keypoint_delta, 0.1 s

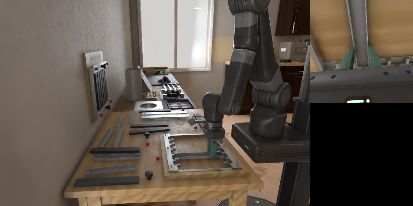R 227 446 727, 0 100 0, -3 0 100, 29. Base. Camera 464, -1 29 96, 100 3 0

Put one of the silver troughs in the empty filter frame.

R500500500501501485500501515 B500500500
